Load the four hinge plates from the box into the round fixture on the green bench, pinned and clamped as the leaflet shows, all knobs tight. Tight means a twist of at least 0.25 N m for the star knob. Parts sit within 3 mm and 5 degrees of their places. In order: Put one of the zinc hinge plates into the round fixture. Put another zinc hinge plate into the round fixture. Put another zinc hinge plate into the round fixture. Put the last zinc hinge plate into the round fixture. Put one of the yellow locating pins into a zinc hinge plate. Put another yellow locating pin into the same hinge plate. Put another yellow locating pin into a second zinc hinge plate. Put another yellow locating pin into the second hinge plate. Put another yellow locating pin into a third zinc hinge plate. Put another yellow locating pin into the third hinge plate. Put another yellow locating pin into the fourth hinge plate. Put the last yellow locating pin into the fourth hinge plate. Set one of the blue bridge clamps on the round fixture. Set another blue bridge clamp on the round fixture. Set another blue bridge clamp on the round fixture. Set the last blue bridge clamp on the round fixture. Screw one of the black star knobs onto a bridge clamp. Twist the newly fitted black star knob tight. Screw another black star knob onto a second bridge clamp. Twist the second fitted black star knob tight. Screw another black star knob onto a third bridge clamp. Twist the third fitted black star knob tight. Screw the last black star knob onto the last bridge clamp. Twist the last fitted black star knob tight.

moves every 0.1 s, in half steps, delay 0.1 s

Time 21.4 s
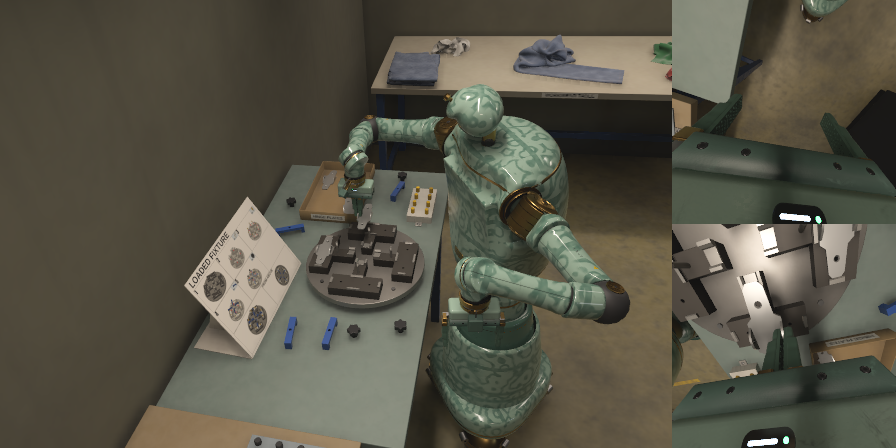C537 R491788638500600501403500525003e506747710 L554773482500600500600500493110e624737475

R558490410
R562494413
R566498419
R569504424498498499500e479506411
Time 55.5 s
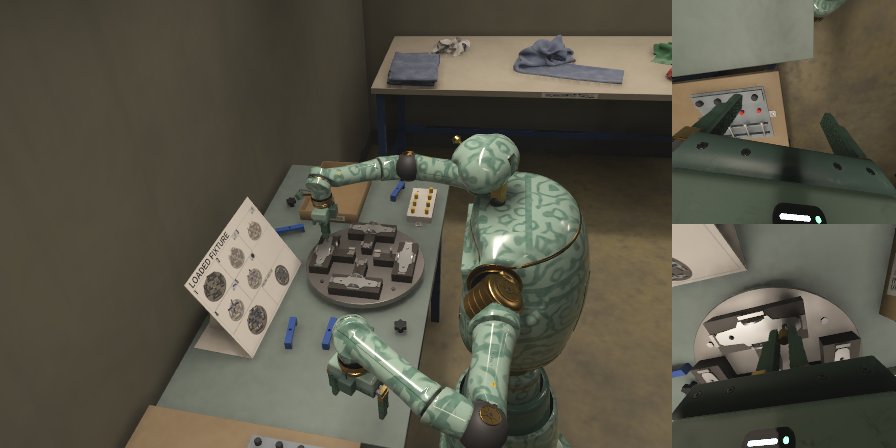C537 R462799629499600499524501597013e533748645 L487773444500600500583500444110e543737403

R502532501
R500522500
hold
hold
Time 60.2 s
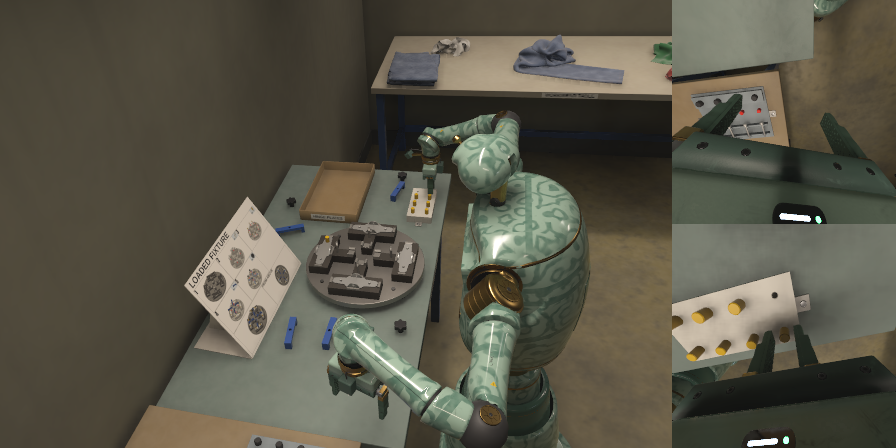C537 R557816707500600500525500597028e614733672 L487773444500600500583500444110e543737403

hold
R502498501500500500472
hold
R500500500
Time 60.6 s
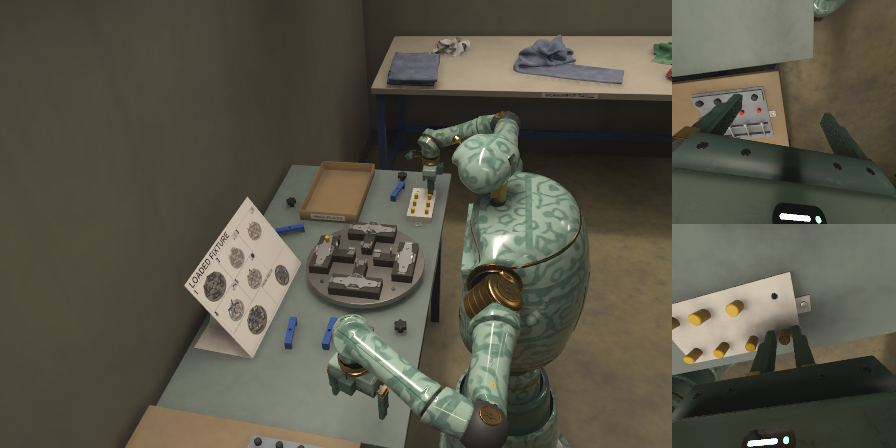C537 R557817707500600500525500597013e613733672 L487773444500600500583500444110e543737403

hold
R500494500
R500470500
R495444495
R474430474
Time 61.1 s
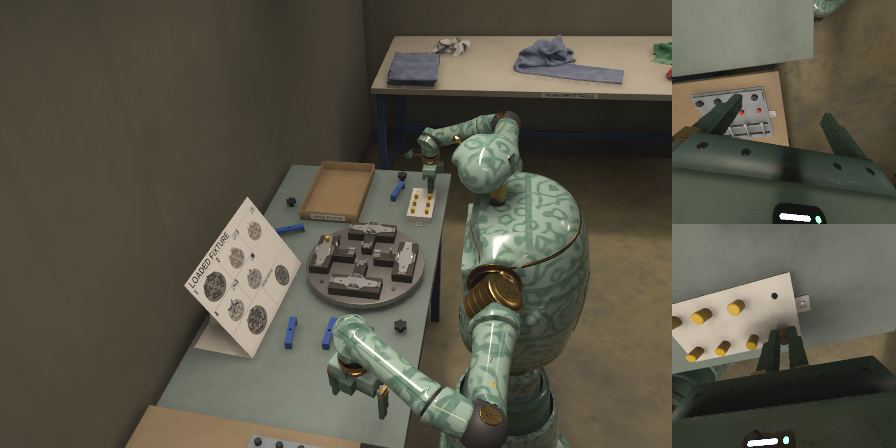C537 R557814707500600500525500597013e614733671 L487773444500600499583500444110e543737403

R451430453
R434442438
R426454430
R422462424
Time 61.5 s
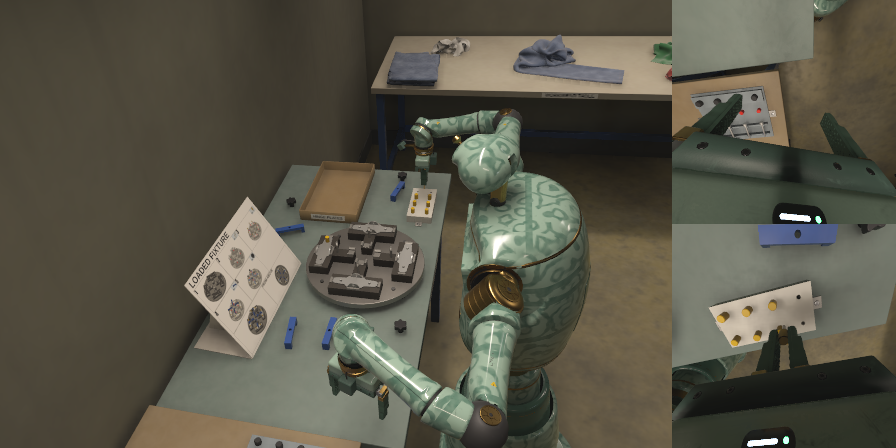C537 R548800698500600500525500597013e614731671 L487773444500600499583500444110e543737403

R422468422
R422472422
R422474422
R420476424e424524506
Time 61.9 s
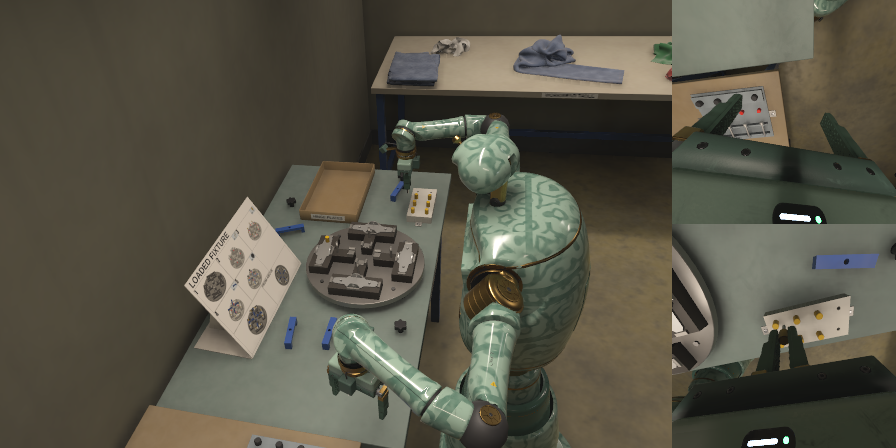C537 R532793682500600500525500597013e603736674 L487773444500600499583500444110e543737403

R420478422500498500500
R420480422
R421484420
R420486422
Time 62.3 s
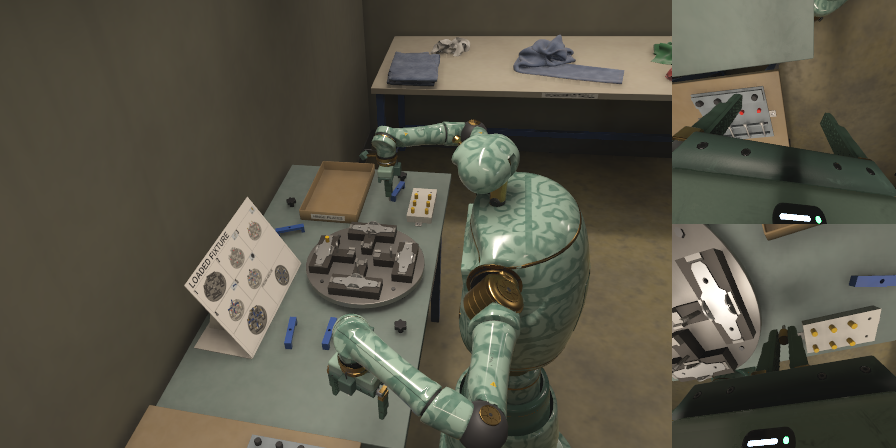C537 R514788665501600500524499597013e586741674 L487773444500600499583500444110e543737403

R420488422
R420488422
R420490422
R420494422
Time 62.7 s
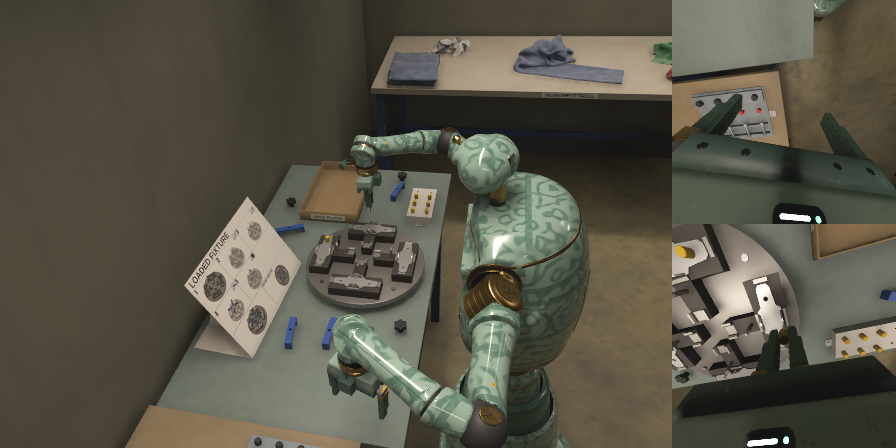C537 R497785648501600500524500597013e565743669 L486773444500600499583500444110e543737403

R421496420
R421498420
R420502422
R420508424e422492428
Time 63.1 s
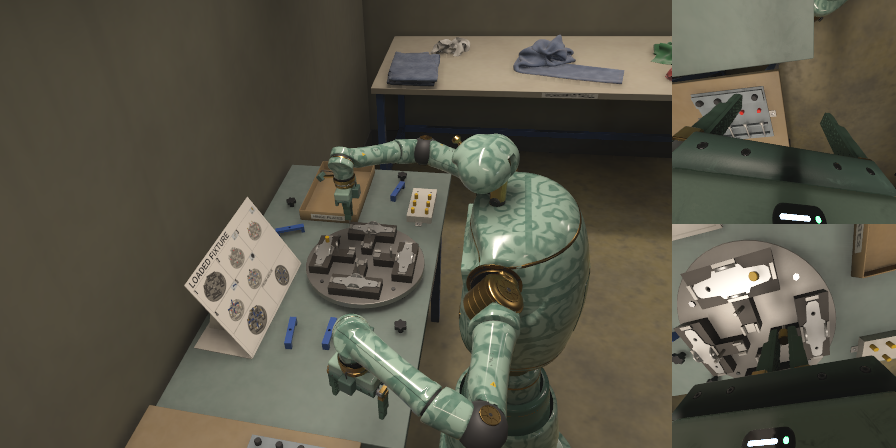C537 R480784631502600500524500597013e545743658 L486773444500600499583500444110e543737403

R422516424e430494424
R425528427501500504500
R433538434
R456544457
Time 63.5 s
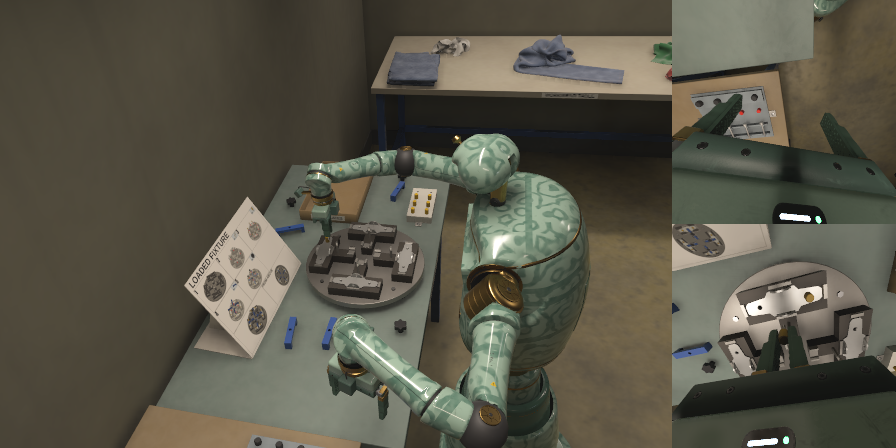C537 R463787614501600500524500597013e529743641 L487773444500600499583500444110e543737403

R479540480
R493526494
hold
hold
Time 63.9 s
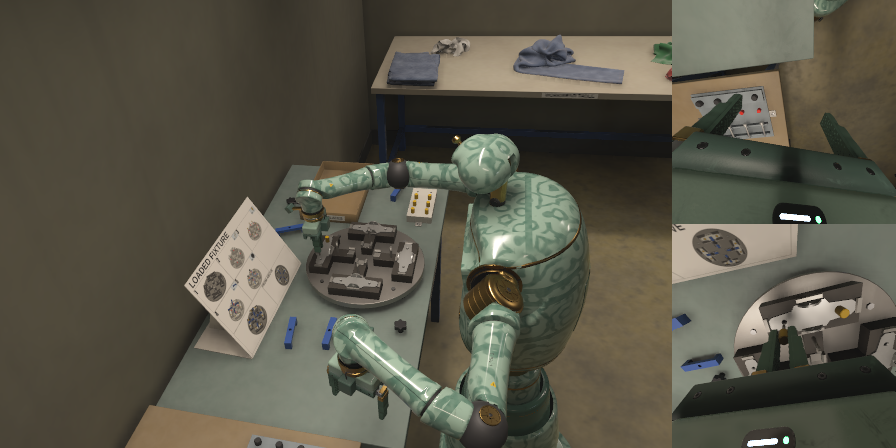C537 R456795608500600500524500597013e524746632 L486773444500600499583500444110e543737403

hold
hold
hold
R499498502
hold
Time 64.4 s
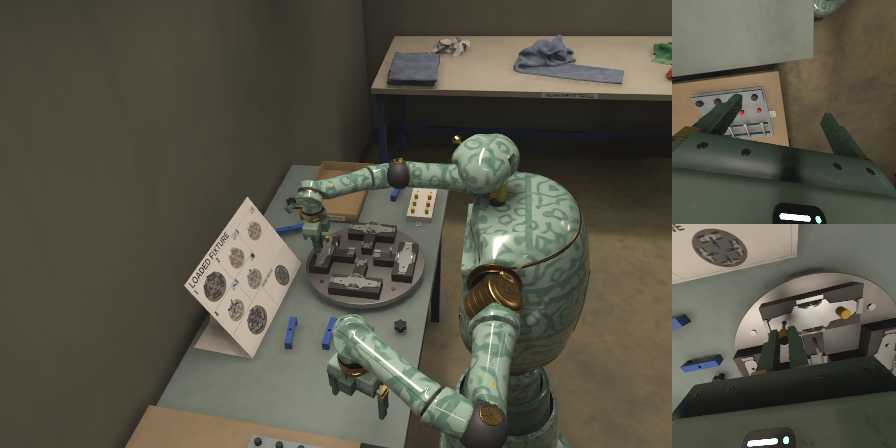C537 R456795608500600500524500597013e524746632 L487773444500600500583500444110e543737403

hold
R502500501
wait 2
R502506501
R502512501498500501500
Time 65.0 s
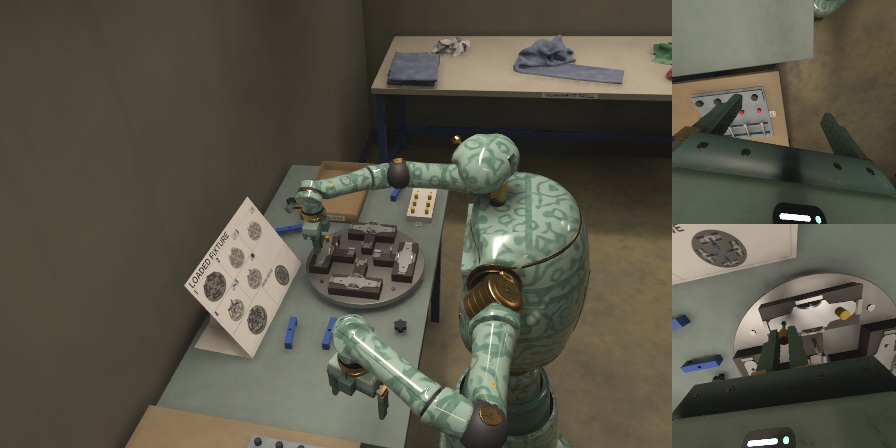C537 R456795608500600500524500597013e524746632 L486773444500600500583500444110e543737403

R502516499
R502518499499500502500
R502518501
R502520501
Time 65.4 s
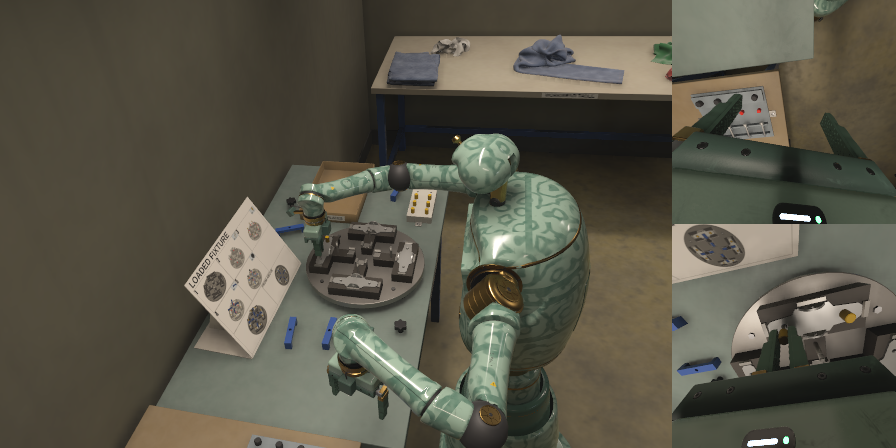C537 R456799608499600499524501597013e525749633 L486773444500600500583500444110e543737403

R502526501
R500526500
R500514500
hold
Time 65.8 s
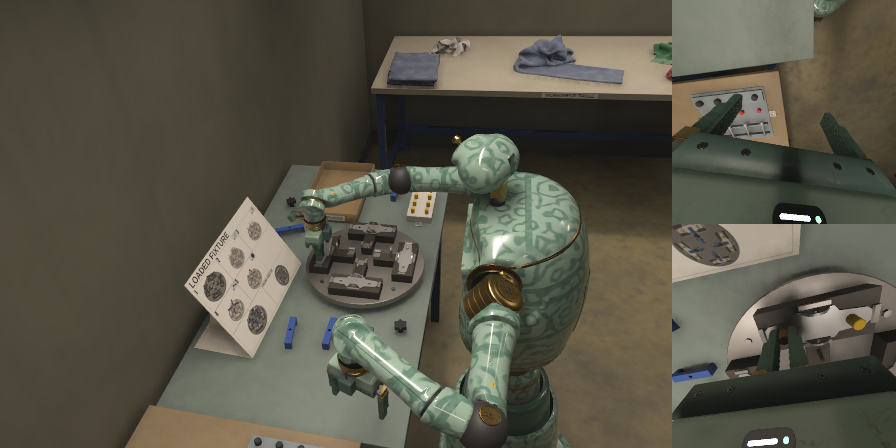C537 R456804608499600499524501597013e525752633 L486773444500600500583500444110e543737403

hold
R502500501500500500515
hold
hold
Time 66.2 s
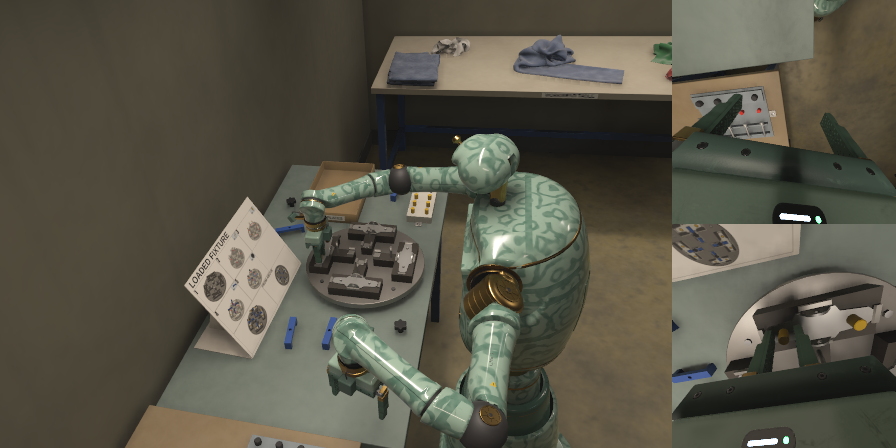C537 R456805608499600499524501597028e525752633 L486773444500600500583500444110e543737403

hold
R500496500
R500476500
R505452505
R524438525
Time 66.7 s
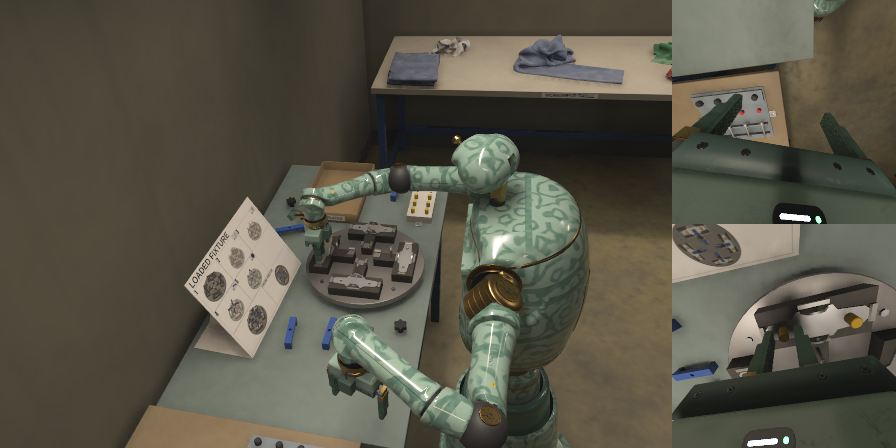C537 R456801608499600499524501597028e525751633 L486773444500600500583500444110e543737403

R545438546
R561454565
R571472574
R574484577499500498500
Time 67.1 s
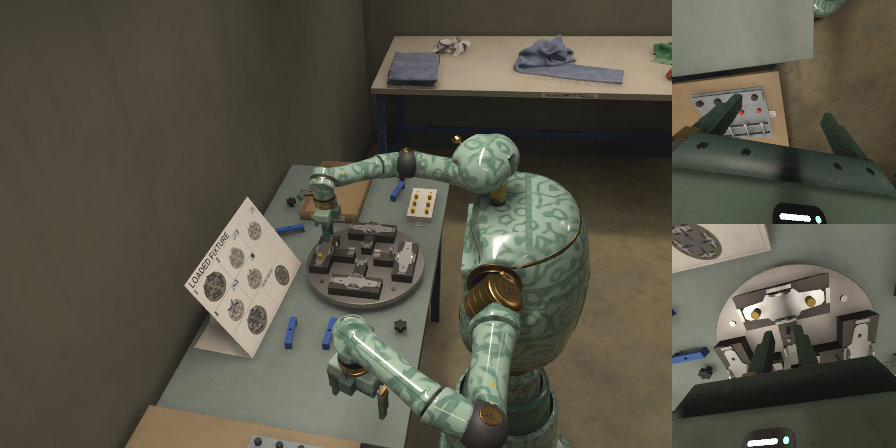C537 R467790619498600500524501597028e532745645 L487773444500600500583500444110e543737403

R575492579
R575500579
R575502579
R575506579
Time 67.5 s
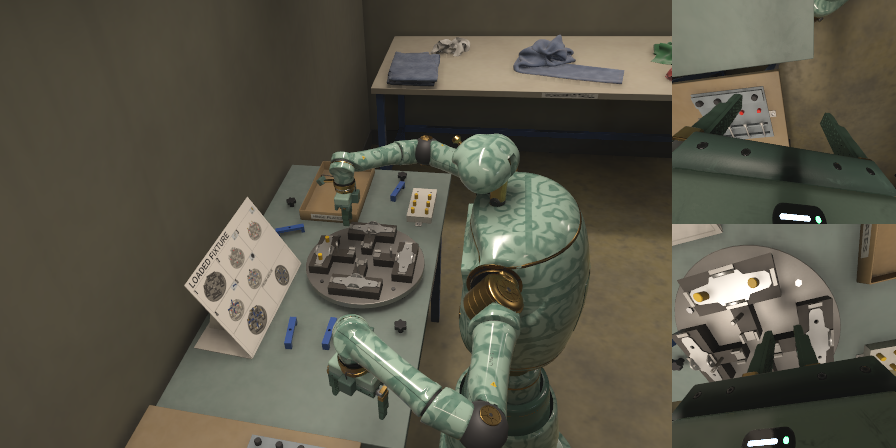C537 R482789635498600499524501597028e548744660 L487773444500600500583500444110e543737403

R575508579
R576510577501500496500
R576512577
R574512577
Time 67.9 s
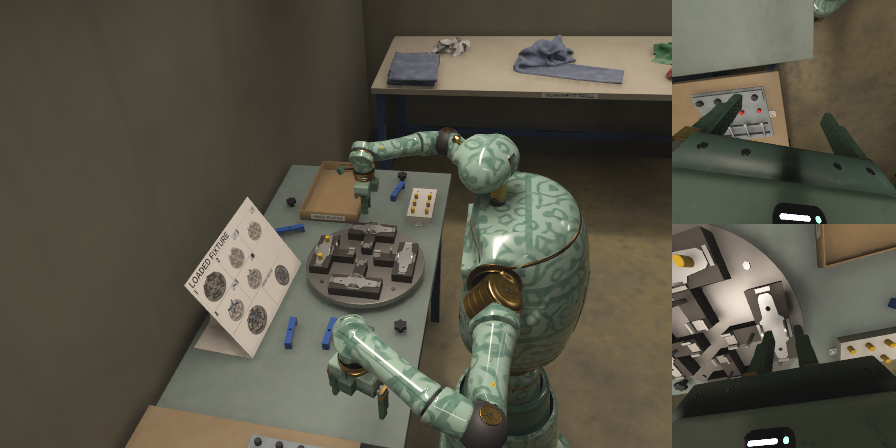C537 R498791652499600500524500597028e566743669 L487773444500600500583500444110e543737403

R574512579
R574516577
R574516577
R574518577
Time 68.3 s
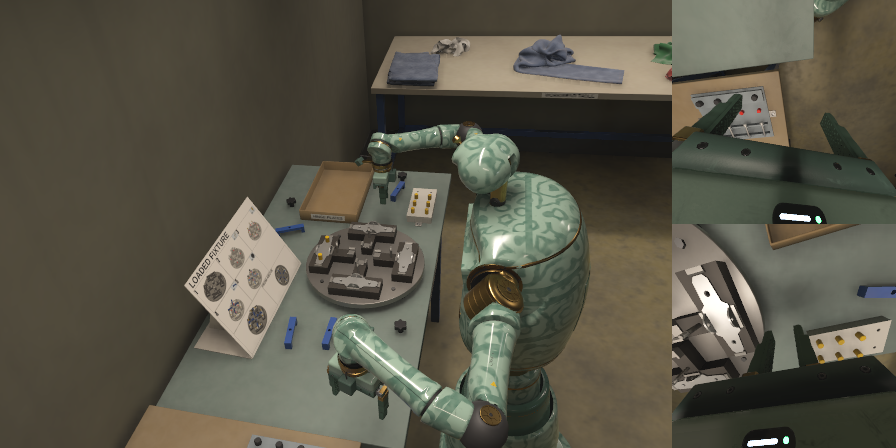C537 R514795669500600500524500597028e584741674 L487773444500600500583500444110e543737403

R574518577
R572520576
R573520574
R571520574
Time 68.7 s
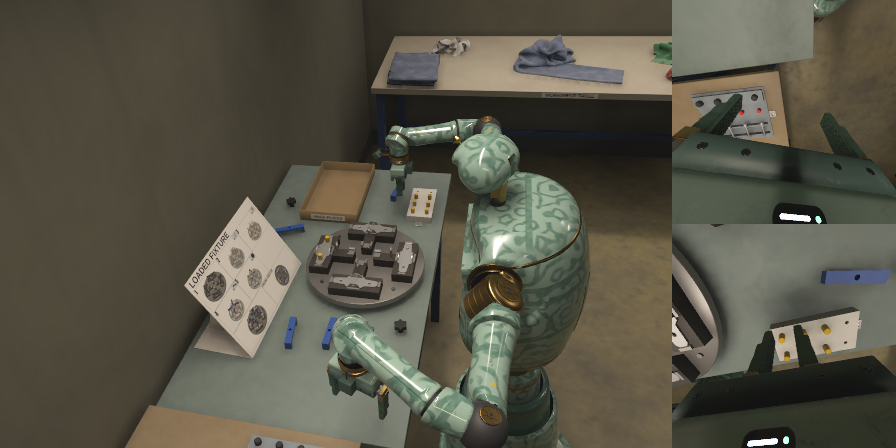C537 R529799686500600500524500597028e599738674 L487773444500600500583500444110e543737403

R564520568
R547518548
R531514531
R515506514
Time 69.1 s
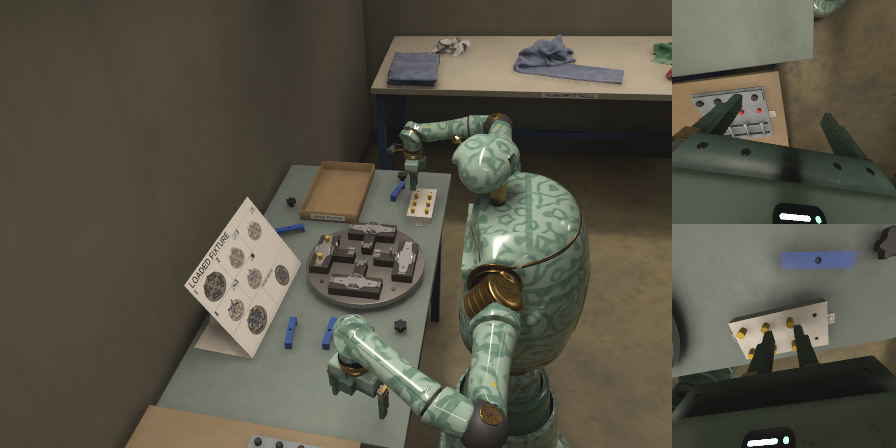C537 R541803698500600500524501597028e608735673 L487773444500600500583500444110e543737403

hold
hold
hold
R500500500
R502508501
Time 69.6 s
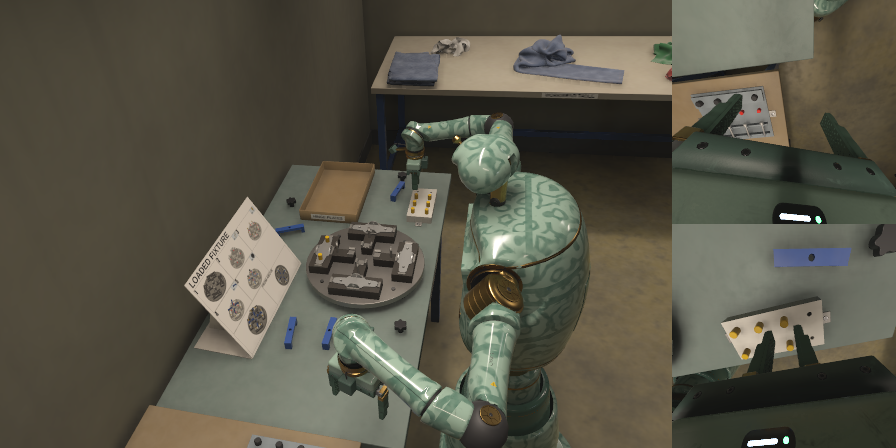C537 R542804699500600500524500597028e608735673 L487773444500600500583500444110e543737403

R502522501
R501536498501500498500
R500544500
R502544501
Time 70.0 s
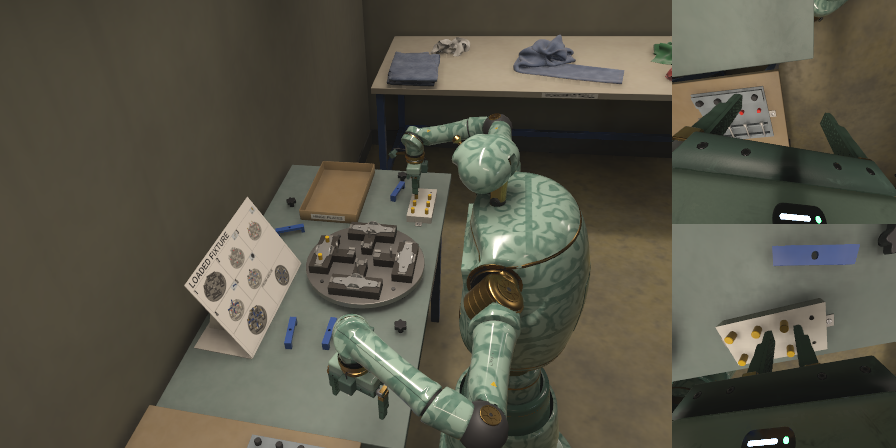C537 R542810699501600500524500597028e607736673 L487773444500600500583500444110e543737403

R502536501
R500522500
R501510498
hold
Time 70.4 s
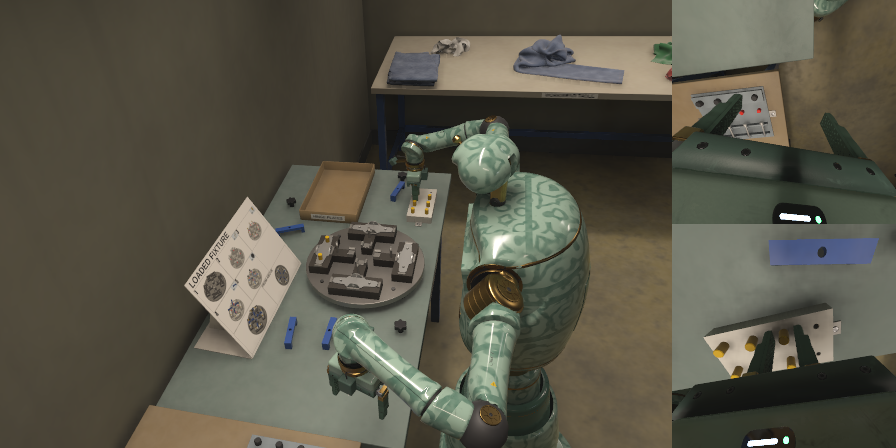C537 R542817699501600500524500597028e605738673 L487773444500600500583500444110e543737403

R502498501
R502498501500500500472
hold
hold
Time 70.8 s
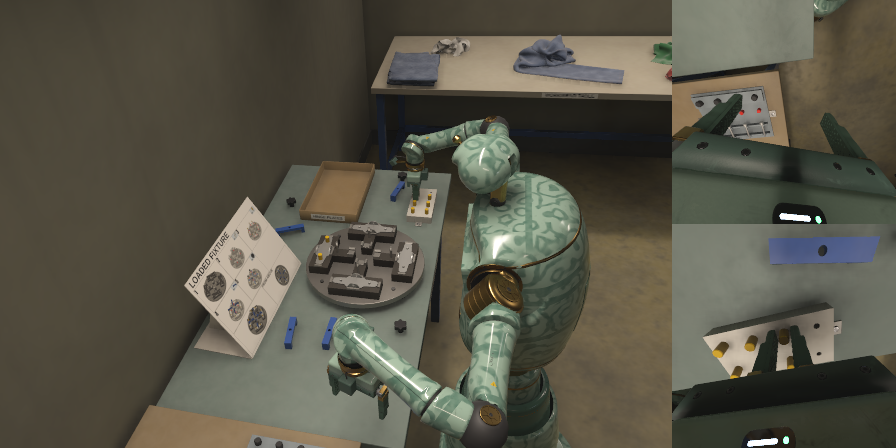C537 R542817699501600500524500597013e605738673 L487773444500600500583500444110e543737403

hold
R500486500
R500462500
R485446487
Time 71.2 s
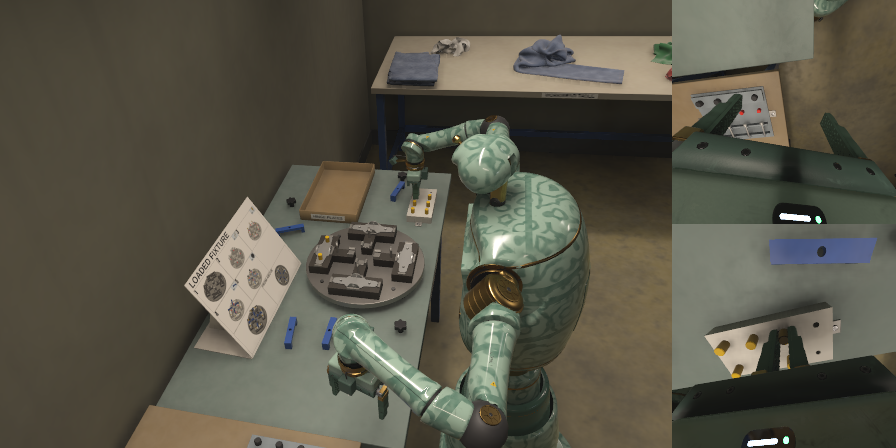C537 R542815699501600500524500597013e606737673 L487773444500600499583500444110e543737403

R461444462
R439450442
R433458434
R432464431
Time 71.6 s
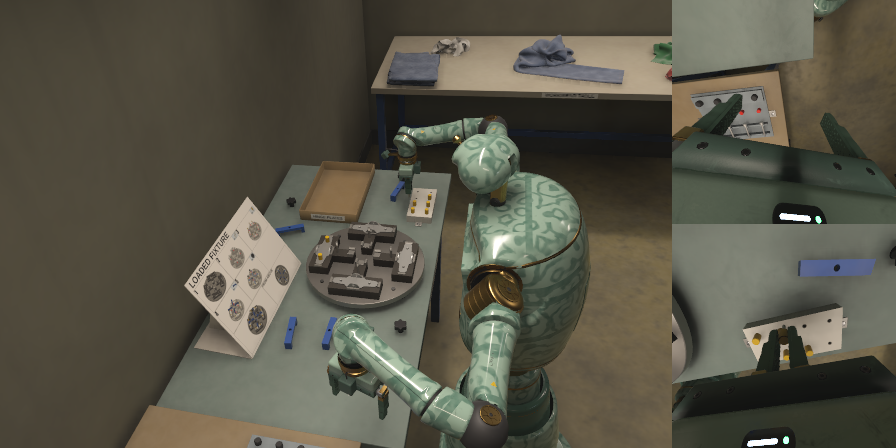C537 R533803690501600500524499597013e604737674 L487773444500600499583500444110e543737403

R430468431
R428470430
R429474428e434510498
R429474428
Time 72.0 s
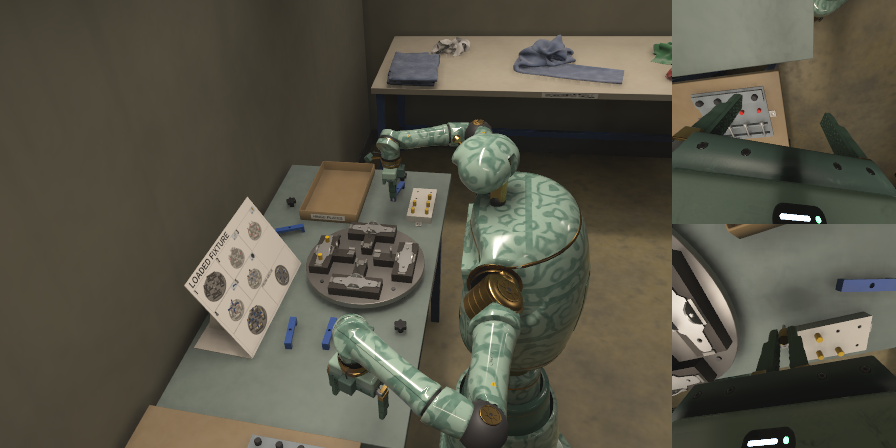C537 R518796675501600500524500597013e592741674 L487773444500600499583500444110e543737403

R429476428
R429482428
R429486428499500502500
R430494431
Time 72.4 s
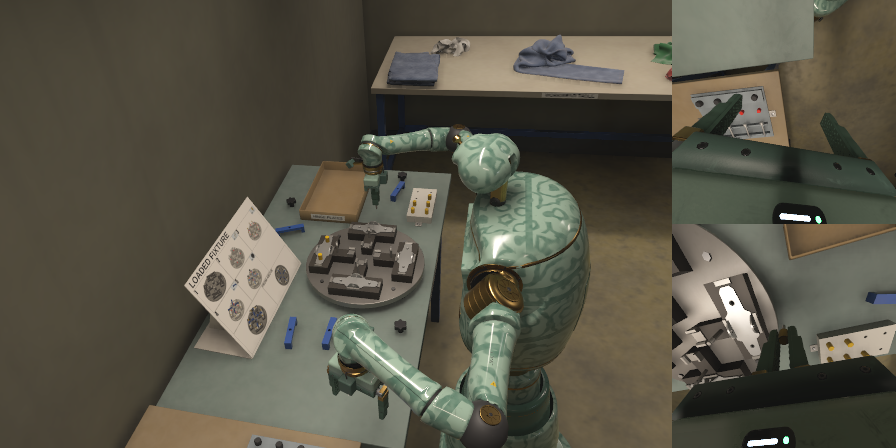C537 R503792660501600500524500597013e576743672 L487773444500600499583500444110e543737403

R432502431
R447514446
R470524467
R487522486
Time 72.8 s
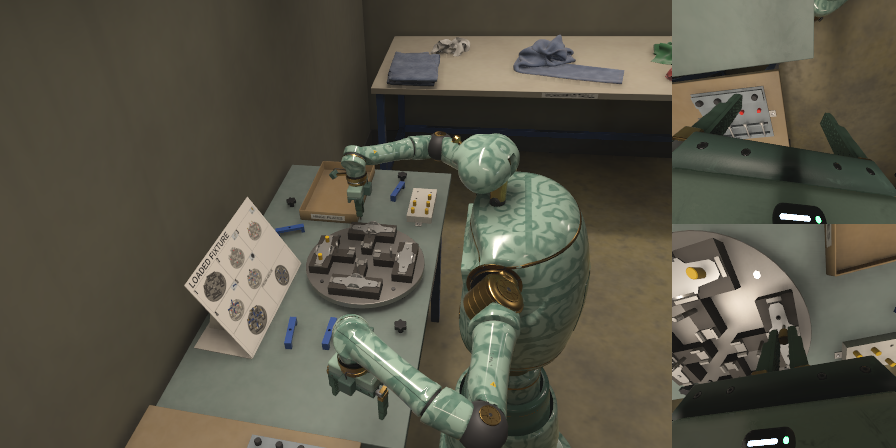C537 R490793647501600500524500597013e560745667 L486773444500600499583500444110e543737403

R497510497
R500502500
hold
hold
R499506502499500502500
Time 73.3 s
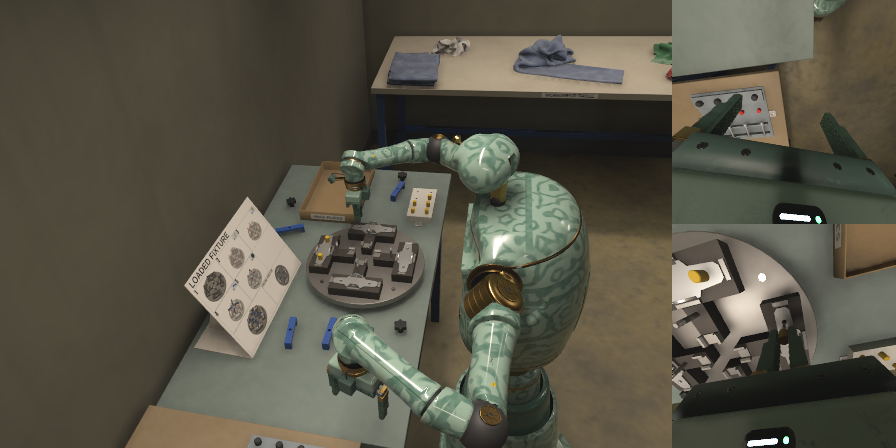C537 R489796646500600500524500597013e559747666 L487773444500600500583500444110e543737403

R499512502
R502516501499500502500
R502516501
R502520501
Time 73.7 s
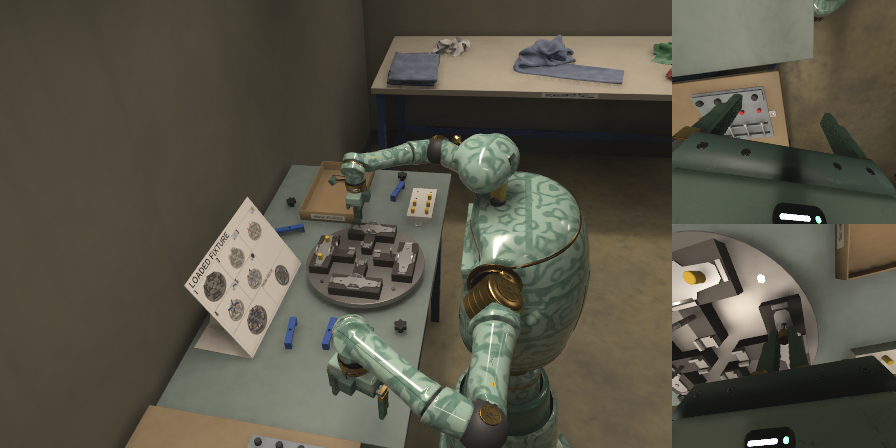C537 R489798646499600500524501597013e559748666 L486773444500600500583500444110e543737403

R500524500
R500524500
R501524498
R502516499
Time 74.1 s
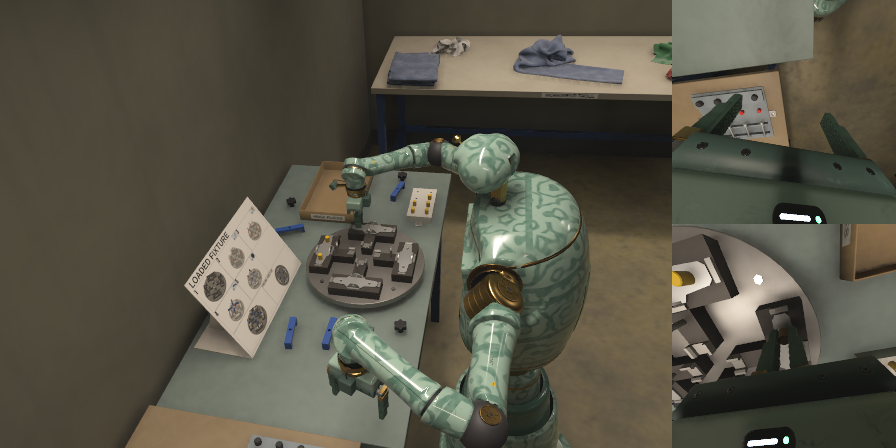C537 R489803646499600499524501597013e560750665 L487773444500600500583500444110e543737403

hold
hold
R501502498500500500515
hold
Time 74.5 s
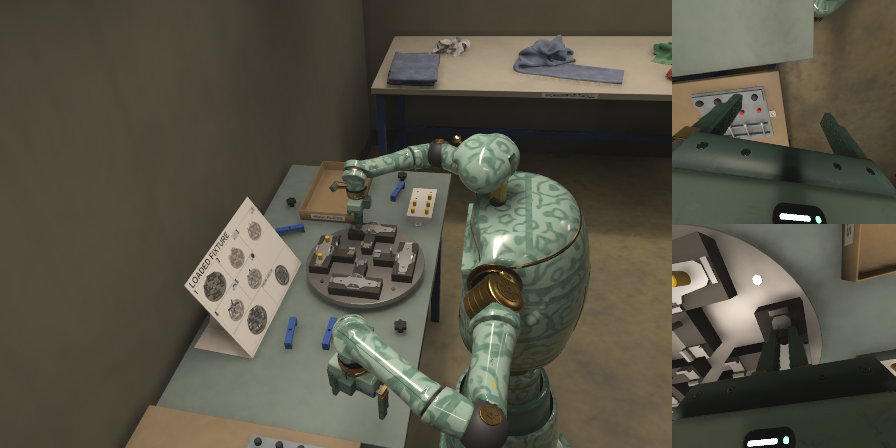C537 R489805646499600500524501597013e560751665 L487773444500600500583500444110e543737403

hold
hold
R501486502
R503462503
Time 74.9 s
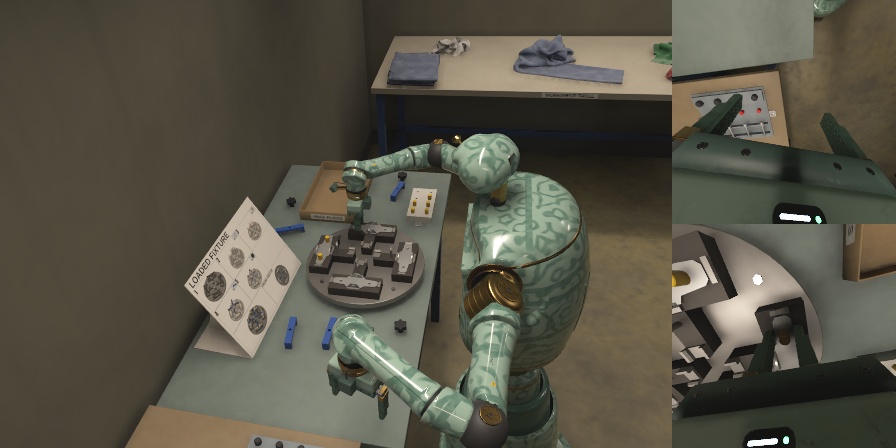C537 R489805646499600500524501597028e560751665 L487773444500600500583500444110e543737403

R519446516
R548446536
R570460553
R582478562499500498500
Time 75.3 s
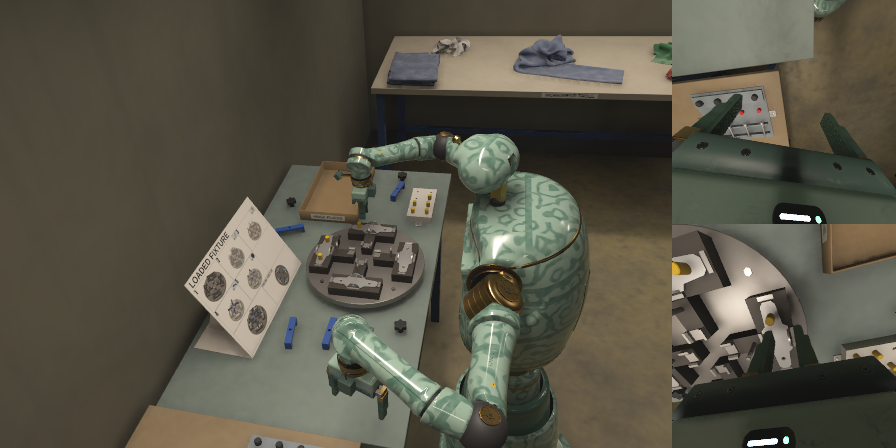C537 R496795651498600500524500597028e565746668 L486773444500600500583500444110e543737403

R586494565
R587502566
R587506566
R587510566
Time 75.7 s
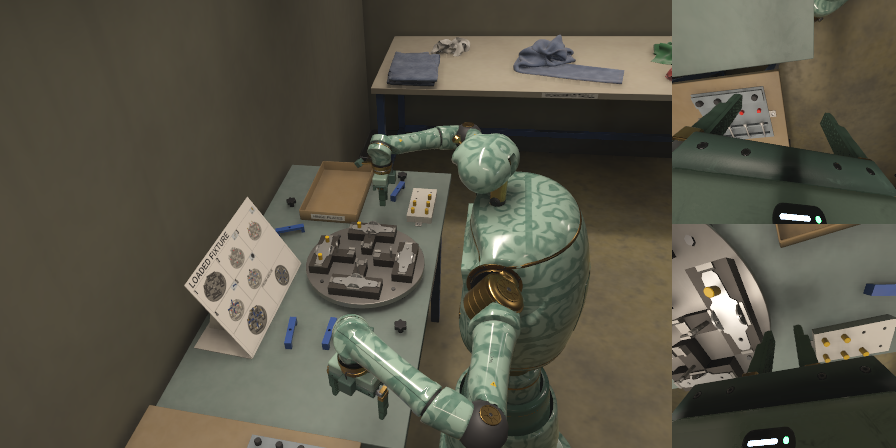C537 R514794665499600500524500597028e584742674 L486773444500600500583500444110e543737403

R587514566
R586516565501500498500
R586516563
R586518563
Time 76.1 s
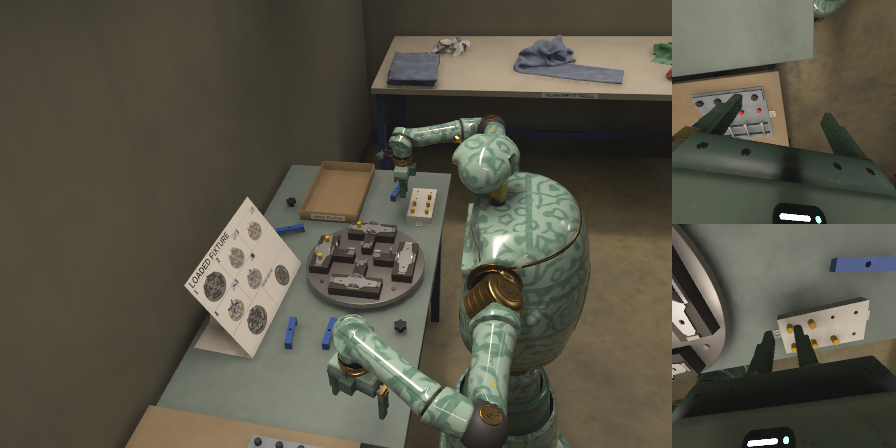C537 R532797680500600500524500597028e602737674 L487773444500600500583500444110e543737403

R582520562
R580522562
R567520550501500498500
R547516534
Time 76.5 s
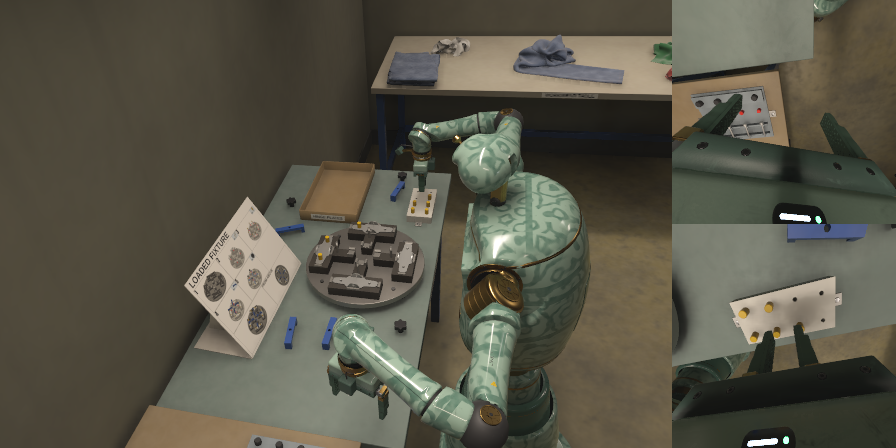C537 R550802693500600500524500597028e615731671 L487773444500600500583500444110e543737403

R524510519
R510504507
hold
R500500500
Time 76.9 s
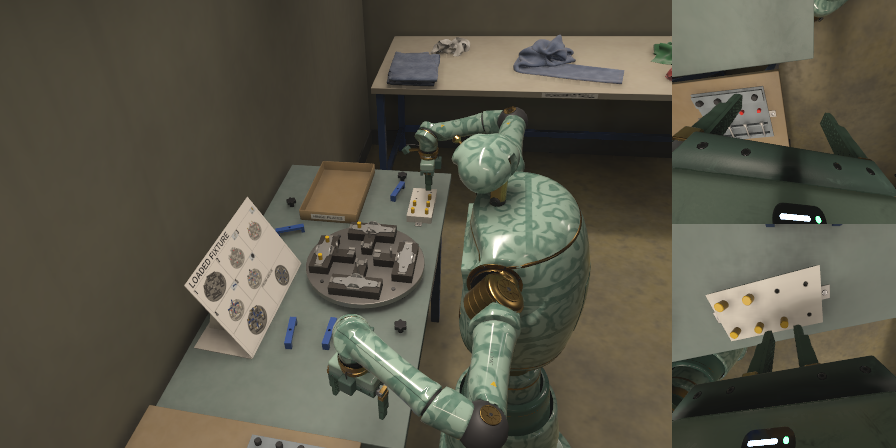C537 R554804696500600500524500597028e618729670 L487773444500600500583500444110e543737403

hold
R500508500
R504522499
R504538499
R502546499
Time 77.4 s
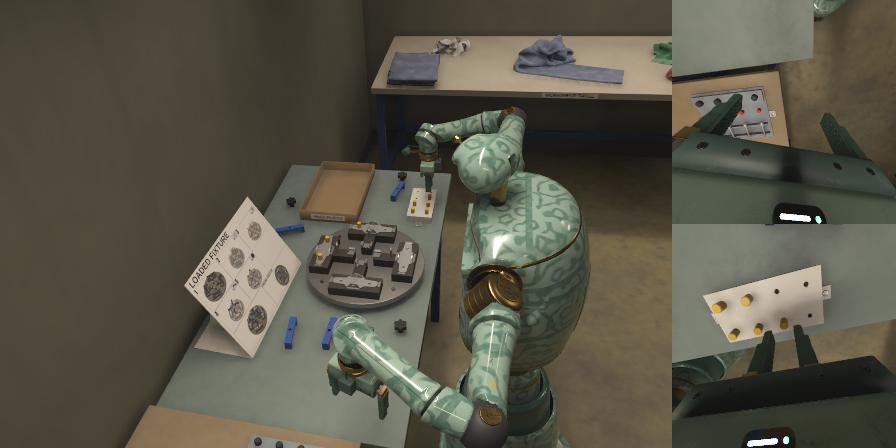C537 R554806696501600500524500597028e618730670 L487773444500600500583500444110e543737403

R502544499
R502536499
R502524501
R500510500
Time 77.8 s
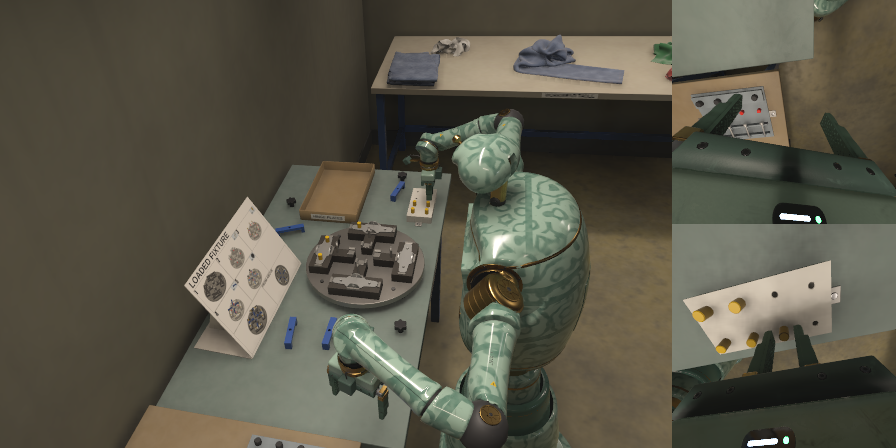C537 R555816696501600500524500597028e616731671 L487773444500600500583500444110e543737403

hold
hold
R500498500500500500472
hold
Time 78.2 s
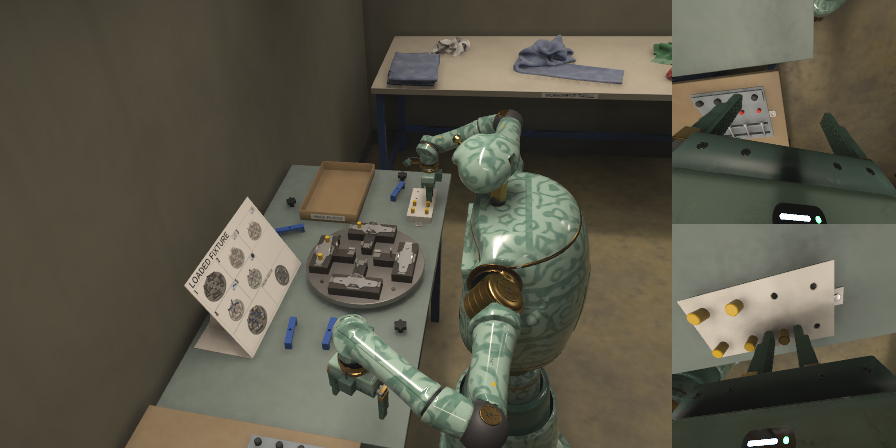C537 R555817696501600500524500597028e615732671 L487773444500600500583500444110e543737403

hold
hold
R500484500e511502497
R500458500
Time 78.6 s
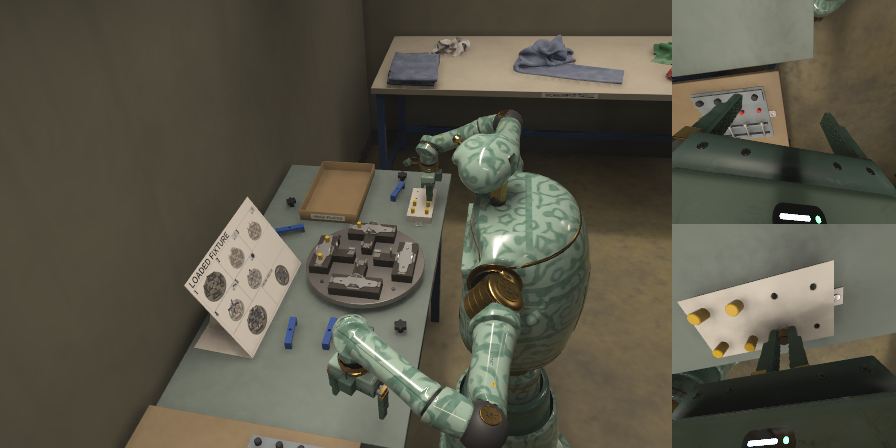C537 R555817696501600500524500597013e615732671 L487773444500600500583500444110e543737403

R488438484
R466434457
R445442435500500500500
R437456422
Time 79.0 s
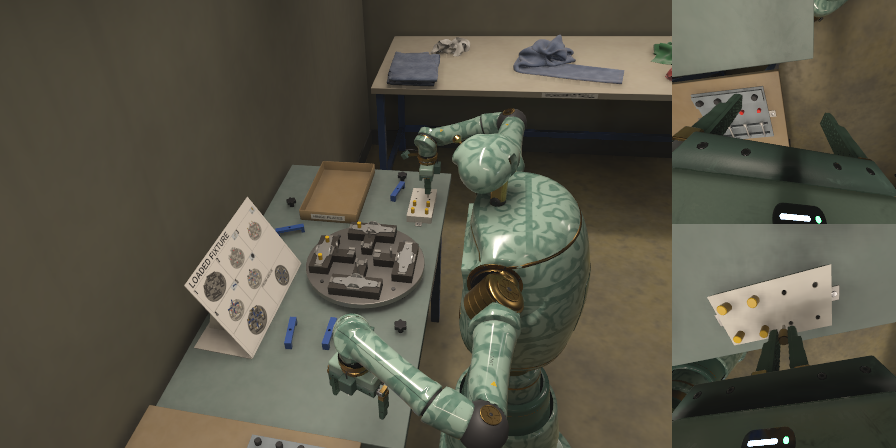C537 R552806692500600500524500597013e617731670 L487773444500600499583500444110e543737403

R434468417
R432474415
R432478415
R431480414
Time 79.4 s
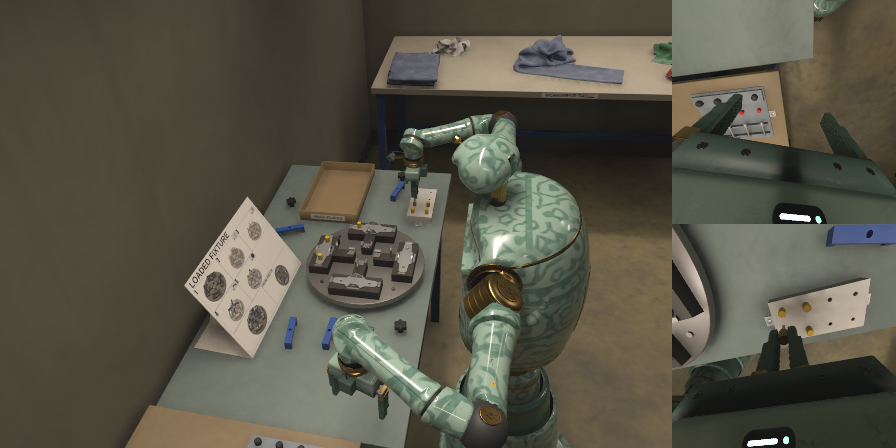C537 R538798675500600500524499597013e609734673 L487773444500600499583500444110e543737403

R431484414
R432488415
R432492415e411520498
R436498418e411518492
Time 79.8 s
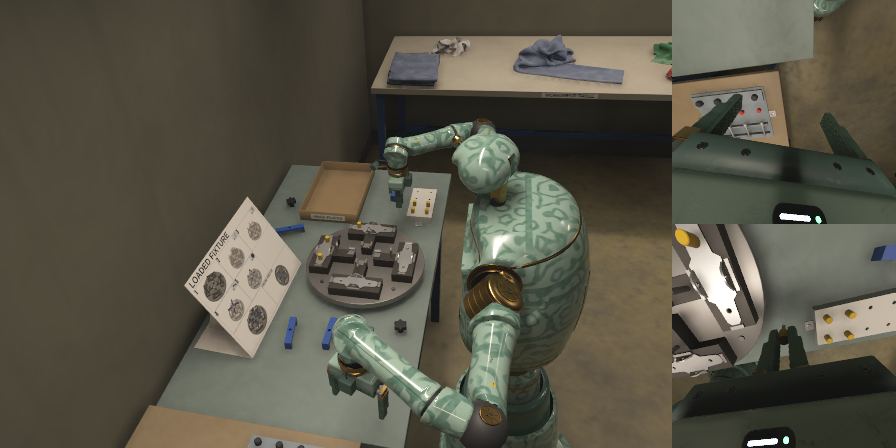C537 R523794656501600500524500597013e593741674 L487773444500600499583500444110e543737403

R447504431
R465512453
R482512476
R494506492499500502500
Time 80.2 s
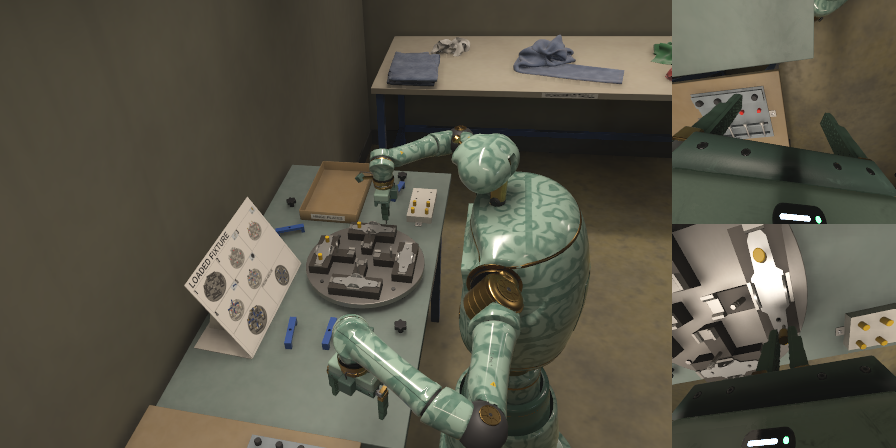C537 R511795642501600500524500597013e577745672 L486773444500600499583500444110e543737403

R499502498
hold
hold
R502506501499500502500
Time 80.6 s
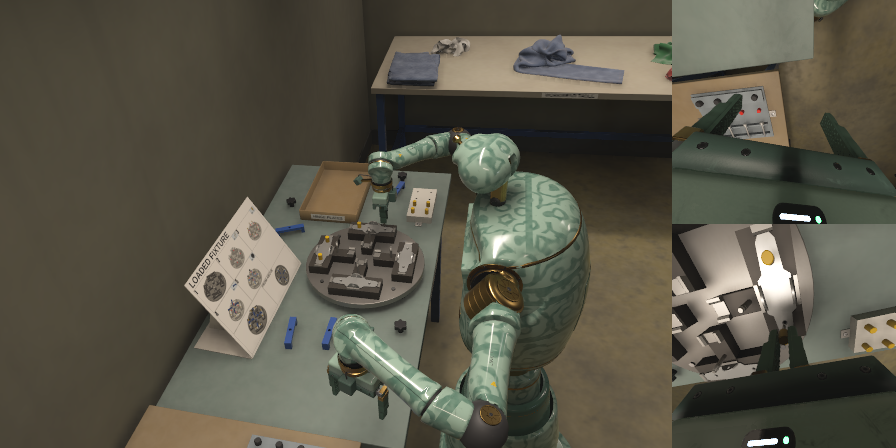C537 R510796641500600500524500597013e576745672 L487773444500600500583500444110e543737403

R503512503
R501516502499500502500
R502518501499500502500
R500520500
